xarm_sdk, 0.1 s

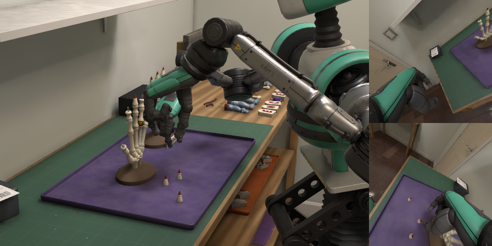R 427 -96 140, -6 -1 -100, 62 78 -5, 15, tips 15 25 124, 15 68 125, 6 44 74, -10 40 66, -21 39 60. L 460 301 304, 0 0 -100, -94 34 0, 16, tips 15 -25 125, 15 -68 125, 7 -44 74, -10 -41 66, -22 -39 60. Base. Camera 489 1299 644, -6 -95 -31, -100 5 3
right.set_servo_cartesian([426.7, -96.4, 139.7, -177.1, -2.4, 141.3])
right.set_gripper_position(137)
right.move_thumb(15.0, 25.4, 124.4)
right.move_index(15.1, 67.7, 125.4)
right.move_middle(6.3, 44.0, 74.4)
right.move_ring(-10.1, 40.1, 65.8)
right.move_little(-21.1, 39.0, 59.6)
left.set_servo_cartesian([459.6, 300.6, 303.7, 180.0, -0.3, -110.1])
left.set_gripper_position(144)
left.move_thumb(15.3, -24.8, 124.5)
left.move_index(15.1, -68.4, 125.1)
left.move_middle(6.6, -43.7, 74.2)
left.move_ring(-10.1, -40.6, 66.2)
left.move_little(-21.6, -38.7, 59.8)
base.move(0.0, 0.0, 0.0)

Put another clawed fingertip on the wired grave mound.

right.set_servo_cartesian([420.1, -49.0, 106.3, -178.8, -0.8, 149.2])
right.move_thumb(15.2, 25.6, 124.4)
right.move_index(14.9, 68.0, 125.3)
right.move_middle(6.2, 43.9, 74.4)
right.move_ring(-10.2, 39.9, 65.3)
right.move_little(-20.7, 39.1, 59.6)
left.set_servo_cartesian([459.5, 300.3, 303.7, 180.0, -0.3, -110.1])
left.set_gripper_position(139)
left.move_thumb(15.4, -24.9, 124.5)
left.move_index(15.0, -67.4, 125.1)
left.move_middle(6.6, -43.4, 74.0)
left.move_ring(-10.2, -40.7, 66.3)
left.move_little(-21.1, -39.2, 59.4)
base.move(-0.1, -0.1, 0.0)
